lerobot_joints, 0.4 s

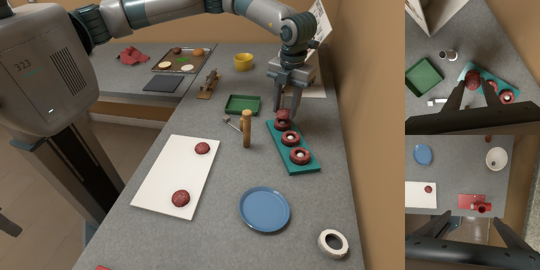R joints -13 128 22 114 -54 80 -147, 462 -408 1182, 0 0 -100, 0 -100 0, 128. L joints 95 37 -103 76 -83 81 -75, 717 288 944, 0 0 -100, 92 -39 0, 48. Torso joints 709. Base. Camera 760 -346 1420, -37 64 -67, 91 40 -12
{"right_j1.pos": -13.4, "right_j2.pos": 128.2, "right_j3.pos": 22.3, "right_j4.pos": 114.4, "right_j5.pos": -53.9, "right_j6.pos": 79.5, "right_j7.pos": -146.8, "right_grip.pos": 100, "left_j1.pos": 95.5, "left_j2.pos": 36.7, "left_j3.pos": -103.2, "left_j4.pos": 76.0, "left_j5.pos": -83.3, "left_j6.pos": 81.5, "left_j7.pos": -74.6, "left_grip.pos": 38, "t1.pos": 708.6, "forward.pos": 0.0, "left.pos": 0.0, "turn_left.pos": 0.0}

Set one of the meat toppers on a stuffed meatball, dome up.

{"right_j1.pos": -13.4, "right_j2.pos": 128.2, "right_j3.pos": 22.3, "right_j4.pos": 114.4, "right_j5.pos": -53.9, "right_j6.pos": 79.5, "right_j7.pos": -146.8, "right_grip.pos": 100, "left_j1.pos": 93.8, "left_j2.pos": 36.6, "left_j3.pos": -103.5, "left_j4.pos": 76.0, "left_j5.pos": -84.3, "left_j6.pos": 79.9, "left_j7.pos": -74.4, "left_grip.pos": 35, "t1.pos": 708.6, "forward.pos": 0.0, "left.pos": -0.1, "turn_left.pos": 0.0}
